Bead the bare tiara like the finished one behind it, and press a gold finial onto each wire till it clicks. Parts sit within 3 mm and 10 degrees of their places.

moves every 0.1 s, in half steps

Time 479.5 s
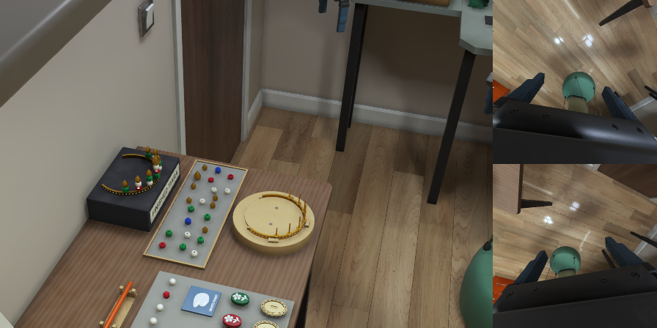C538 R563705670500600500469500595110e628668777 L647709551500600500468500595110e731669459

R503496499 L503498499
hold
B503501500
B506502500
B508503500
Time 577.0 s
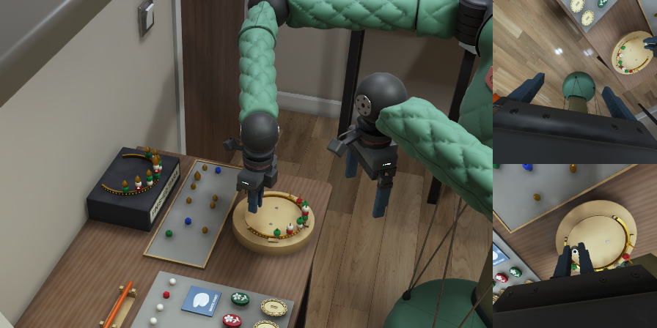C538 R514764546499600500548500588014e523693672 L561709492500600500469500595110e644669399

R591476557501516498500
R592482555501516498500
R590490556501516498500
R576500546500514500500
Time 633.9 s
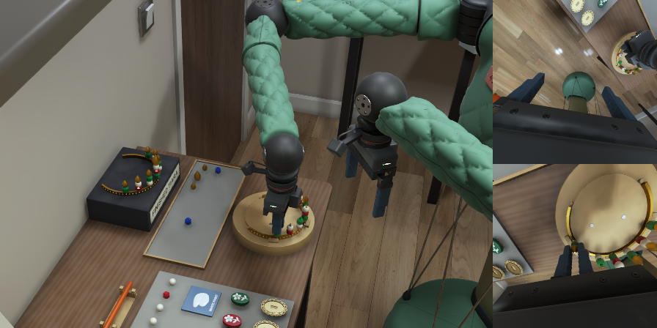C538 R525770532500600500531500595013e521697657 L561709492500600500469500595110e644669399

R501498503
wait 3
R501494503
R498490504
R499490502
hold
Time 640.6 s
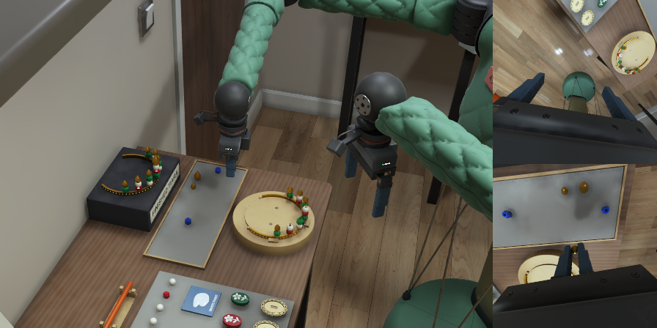C538 R499767578500600500512500599013e533692698 L561709492500600500469500595110e644669399

R568470413498486499500
R570476412498486499500
R570478412500486500500
R570482414500486500500e471496413
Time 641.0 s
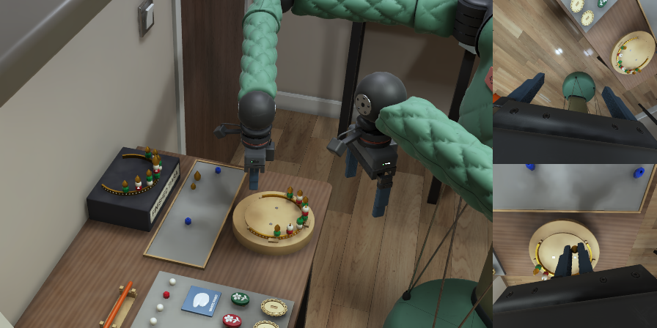C538 R511763562500600500503500600013e527691685 L561709492500600500469500595110e644669399

R571486410500484500500
R570492412500484500500
R569498416498486499500
R558504431498488499500
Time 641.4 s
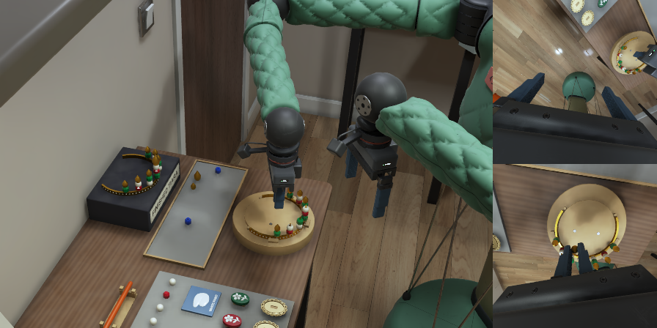C538 R527761541500600500491500600013e522691667 L561709492500600500469500595110e644669399

R542508450498492499500
R523506475
hold
hold
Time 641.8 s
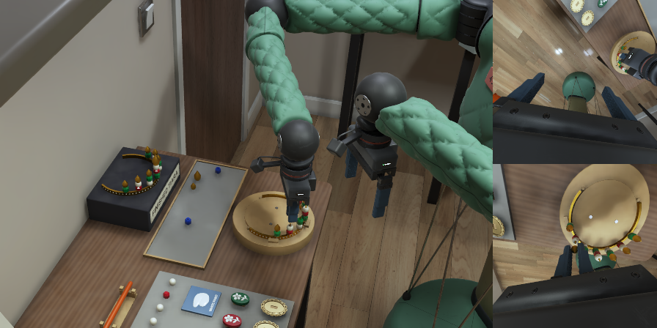C538 R533762534500600500488500599013e521693659 L561709492500600500469500595110e644669399

hold
hold
hold
hold
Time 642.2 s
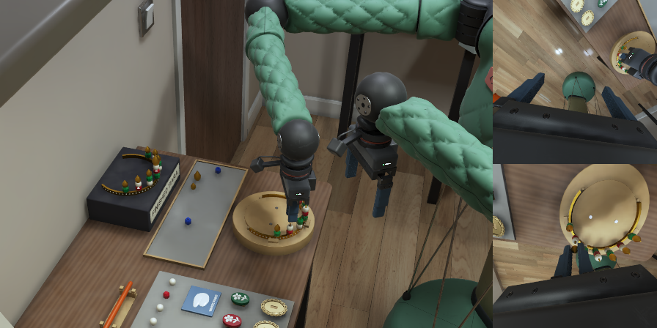C538 R532762534500600500488500599013e521693659 L561709492500600500469500595110e644669399

R500498504
hold
hold
R501496503
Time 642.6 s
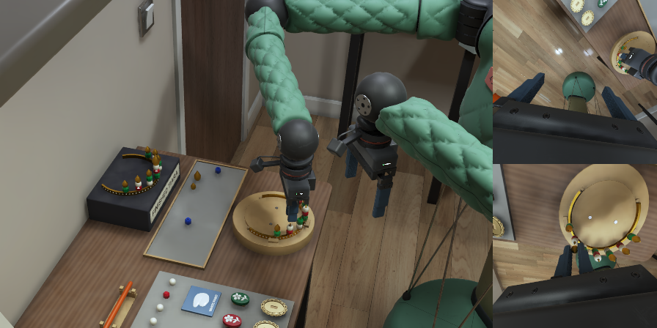C538 R532762534500600500488500599013e521693660 L561709492500600500469500595110e644669399

hold
R499502502
R499512502
R502518501
R502518501
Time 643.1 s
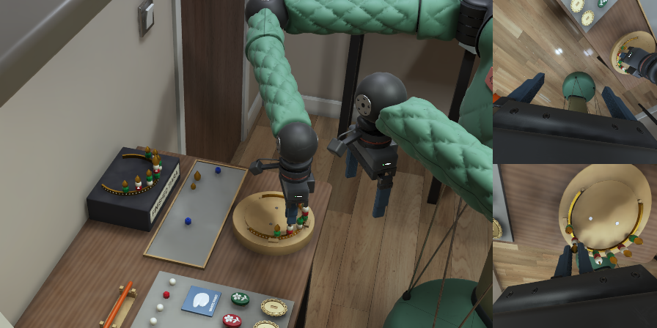C538 R532765534500600500488500599013e521694659 L561709492500600500469500595110e644669399

R501516503
R501516503
R501516503
R501516503
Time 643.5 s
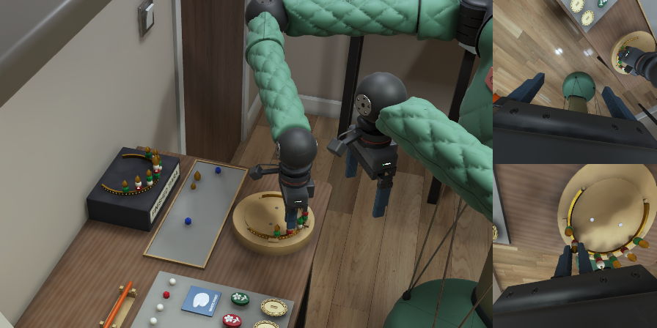C538 R532768534500600500488500599013e521696659 L561709492500600500469500595110e644669399

R501518503
hold
hold
R501514503
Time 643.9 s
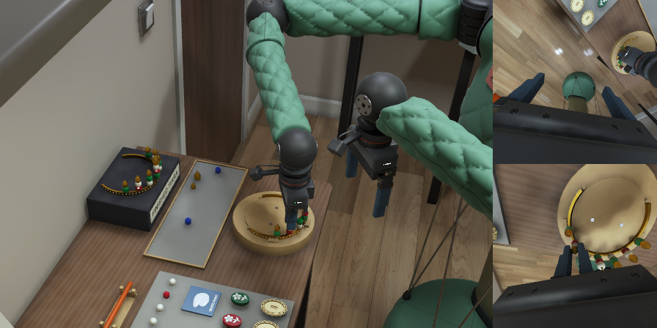C538 R532768534500600500488500599013e521696659 L561709492500600500469500595110e644669399

hold
R501508503
R501500503
R501494503
R501490503
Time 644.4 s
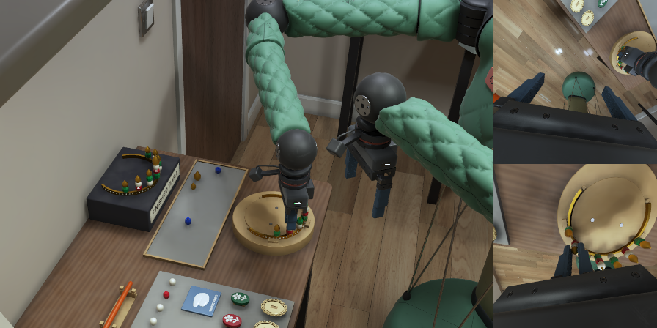C538 R532769534501600500488500599013e521696659 L561709492500600500469500595110e644669399

R501488503
R501488503
hold
hold
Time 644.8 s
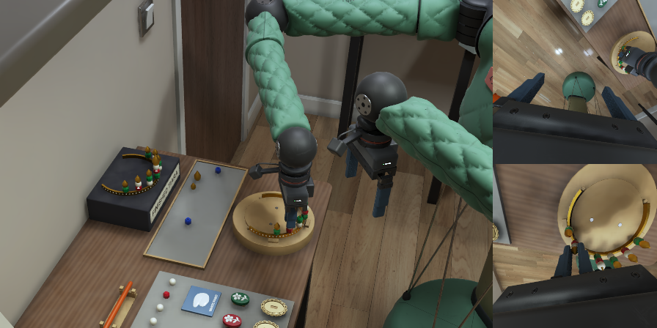C538 R532767534500600499488501599013e521696660 L561708492500600500469500595110e644669399

hold
R502502501
R504504502502498501512
hold
R501498503
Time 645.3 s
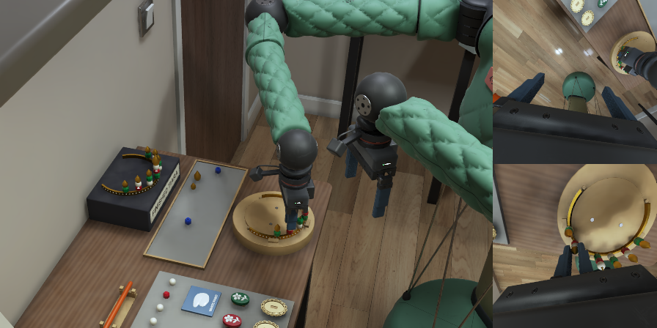C538 R532768534500600500487500599023e521696659 L561709492500600500469500595110e644669399

hold
R501494503
R501474503
R498452504e498478499
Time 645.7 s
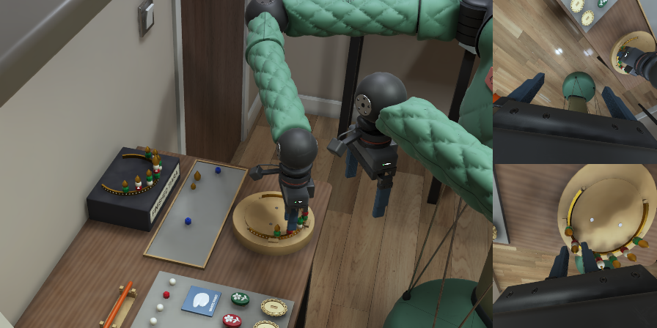C538 R532767534500600500487500599025e521695659 L561709492500600500469500595110e644669399

R482448518500504500500e500474515
R462458536500508500500e504476534
R438476557500512500500e509492553
R425494567500512500500e512504561
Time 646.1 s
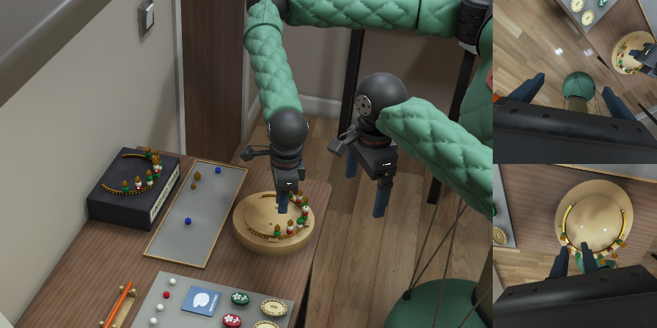C538 R525758540500600500492500600025e522689666 L561709492500600500469500595110e644669399

R416506574500514500500e513508557
R416512574500514500496e514506555
R419514571499514502500
R419518571499514502500
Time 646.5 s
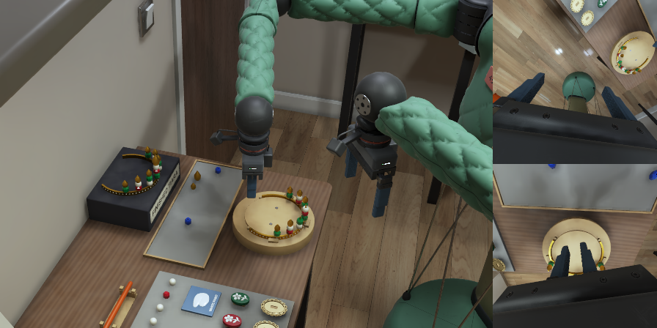C538 R507761555500600500502500600021e525690679 L561709492500600500469500595110e644669399

R419522571500514500500
R420524569500514500500
R419526571500514500500
R423528568499514502500
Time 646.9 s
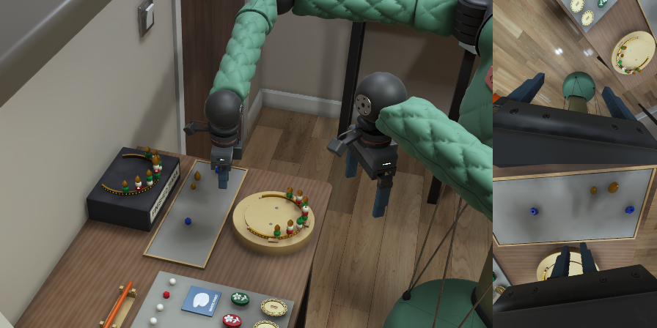C538 R493766567501600500510500599021e529692689 L561709492500600500469500595110e644669399

R422532570499514502500
R429536564500512500500e505516509
R440532553502510501500
R457524536501508503500
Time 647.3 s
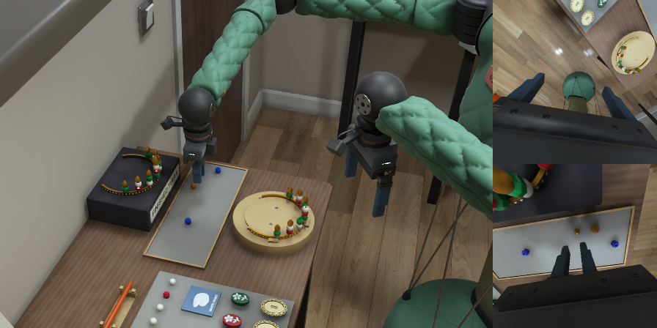C538 R475774582501600500520500598021e531695694 L561708492500600500469500595110e644668399

R479514520
hold
R502498501
hold
hold
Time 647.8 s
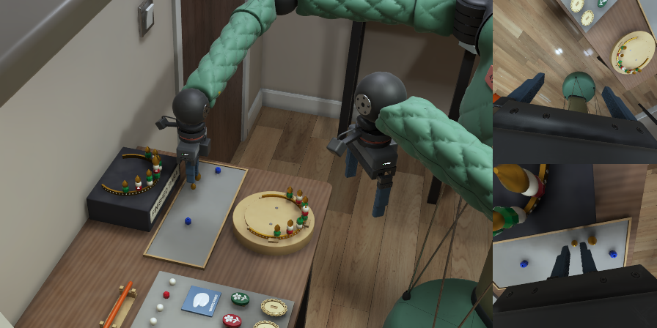C538 R472776585500600500522500597021e531695695 L561709492500600500469500595110e644669399

hold
R503512499
R505526498
R505534498
R503530499
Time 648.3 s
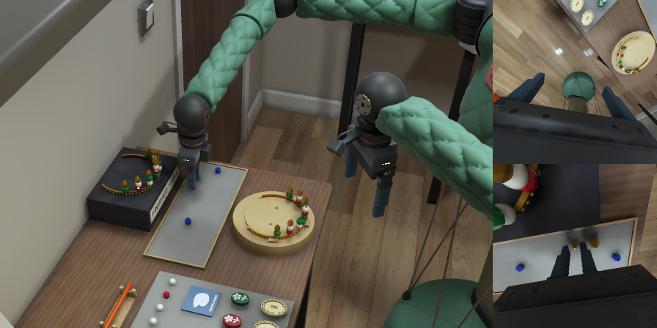C538 R473781584500600500522500598021e531698694 L561709492500600500469500595110e644669399

R502518501
hold
hold
R502496501500500500479
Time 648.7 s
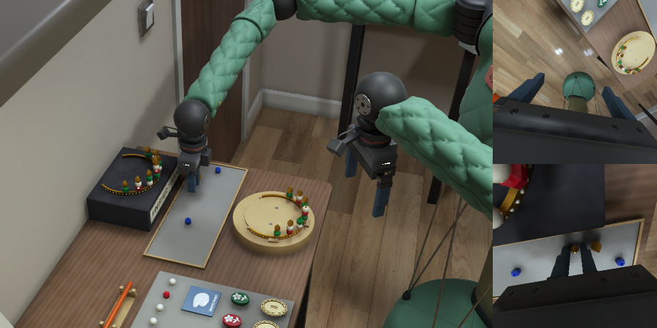C538 R473783584500600500522500597021e531699694 L561709492500600500469500595110e644669399

hold
hold
hold
R505496498500498500500
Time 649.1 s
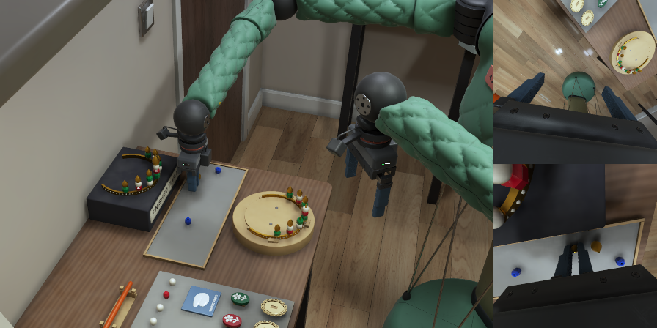C538 R473783584500600500522500598012e531699693 L561709492500600500469500595110e644669399

R522488488500492500500
R544480472500486500500
R567468456500480500500
R583460445500474500500
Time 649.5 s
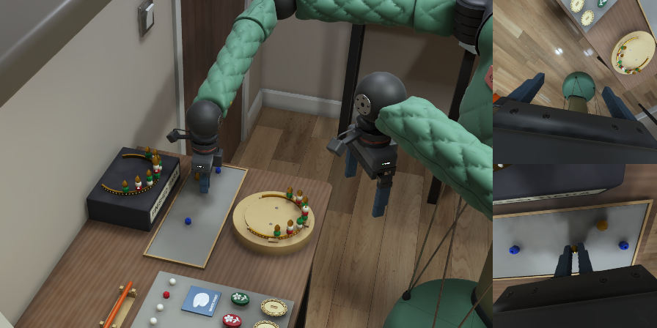C538 R483779577500600500511500599012e531698693 L561709492500600500469500595110e644669399

R589454441500472500500e485484468
R590452439500472500500
R589452441499472497500
R589452441499472497500
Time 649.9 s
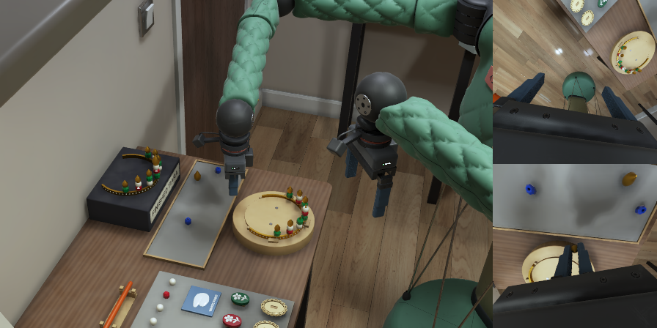C538 R499771566499600500493500600012e528694688 L561709492500600500469500595110e644669399

R588456443501472498500
R589458441500472500500
R591462440500470500500
R591468440500470500500e482492439
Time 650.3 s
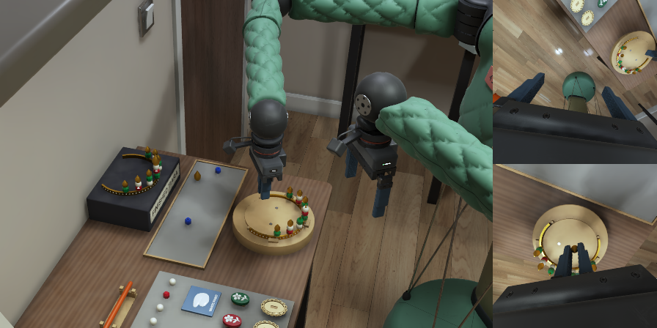C538 R519762552500600500470500595012e525691679 L561709492500600500469500595110e644669399

R593478441500470500500e481490434
R591486442500472500500
R579500450499476497500
R556504462499482497500
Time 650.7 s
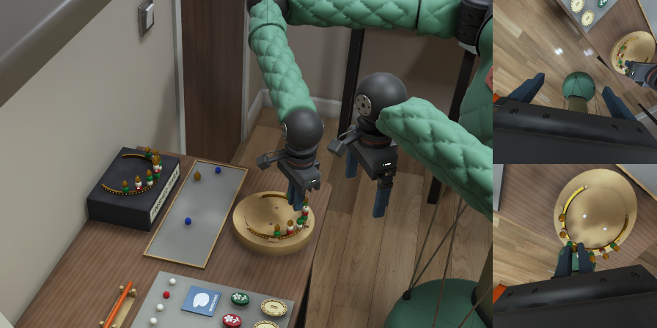C538 R535760541500600500454500589012e522690666 L561709492500600500469500595110e644669399

R530504484500490500500
R512500496
hold
hold
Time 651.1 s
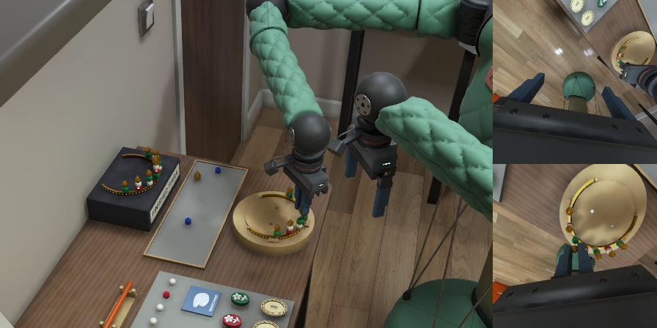C538 R539761539500600500450500587012e521690663 L561709492500600500469500595110e644669399

R501508503
R500518504
R500522504
R500518504
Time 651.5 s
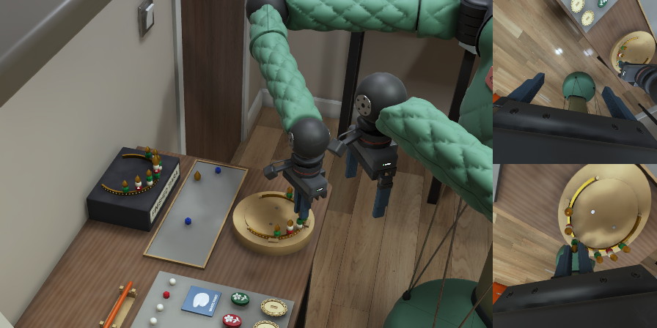C538 R538765539500600500450500587012e521692663 L561709492500600500469500595110e644669399

R501516503
R501514503
R501516503
R501518503
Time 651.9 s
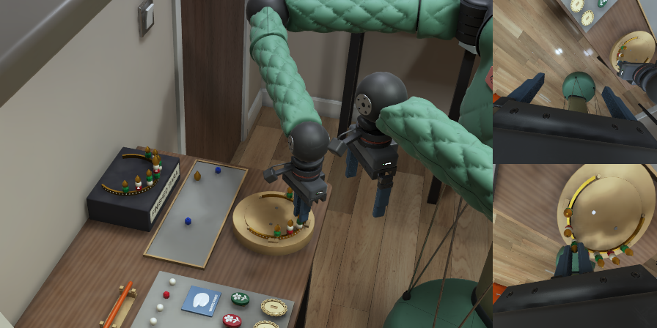C538 R538767539500600500450500587012e522694663 L561708492500600500469500595110e644669399

R501518503
R501518503
hold
hold
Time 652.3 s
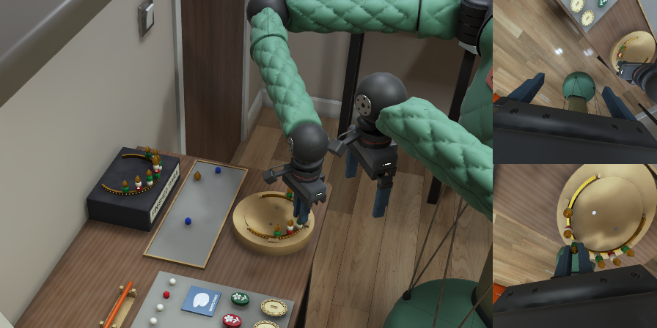C538 R538768539500600500450500587012e522694663 L561709492500600500469500595110e644669399

R501504503
R501498503
R501492503
R501488503
hold
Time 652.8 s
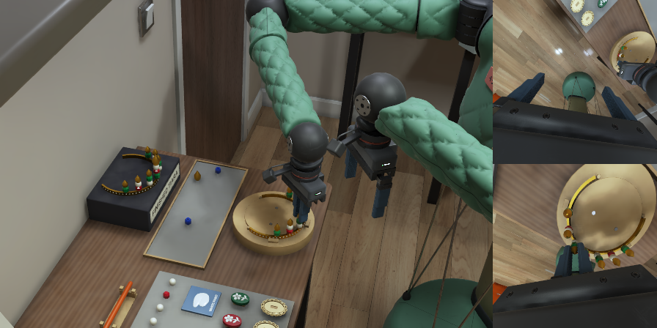C538 R538767539500600500451500587012e522694663 L561709492500600500469500595110e644669399

hold
R502494501
hold
hold
R502500501
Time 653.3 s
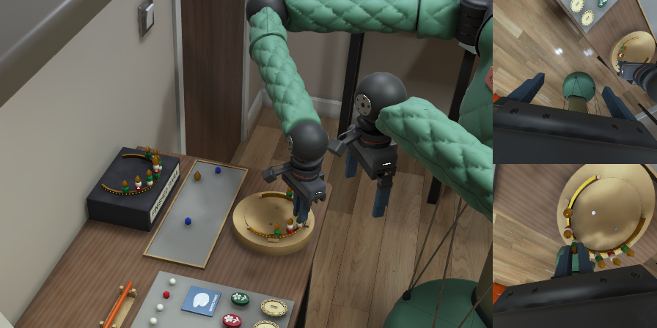C538 R538767539500600500450500587012e522694663 L561709492500600500469500595110e644669399

R504502502500500500512
R503502503
hold
hold
R501494503
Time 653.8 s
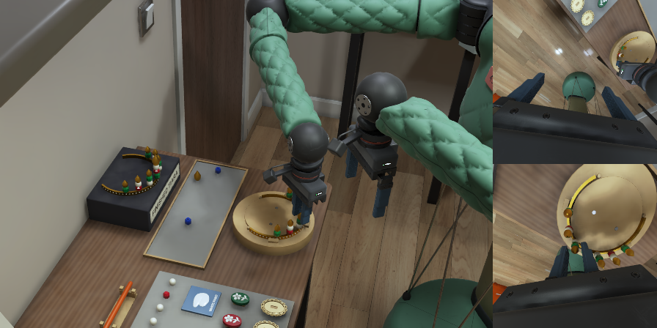C538 R538767539500600500450500587024e522694663 L561709492500600500469500595110e644669399

R501472503
R498450506
R478448521500504500500
R455462542500508500500
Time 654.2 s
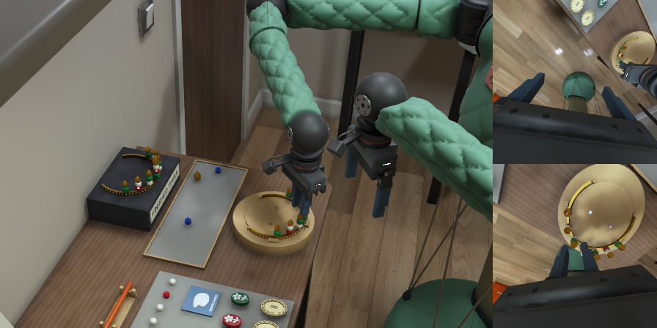C538 R537760541500600500451500587024e522690665 L561709492500600500469500595110e644669399

R431484563500512500500e513490559
R419500571498514499500e517500565
R413510575500516500500e517504563
R416516574500516500503e518510557
